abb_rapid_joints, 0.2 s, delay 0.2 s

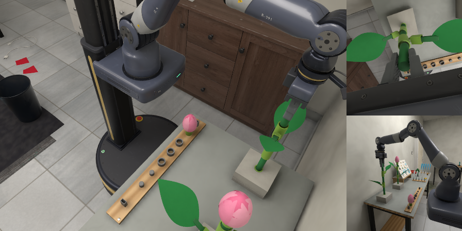R joints 5 45 48 0 87 -5, 628 -54 367, 0 0 -100, 0 -100 0, 19. Torso joints 544. Base. Camera 641 -575 850, -38 52 -77, 79 61 2
MoveAbsJ [5.5,44.7,48.3,0.0,86.8,-5.4], vmax, fine, tool0;
g_MoveTo 18.8;
Set_torso [544.0];
Set_base [0.0,0.0,0.0];

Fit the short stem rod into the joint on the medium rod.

MoveAbsJ [5.5,45.7,51.2,0.0,82.9,-5.4], vmax, fine, tool0;
g_MoveTo 0.0;
Set_base [0.0,-0.1,0.0];
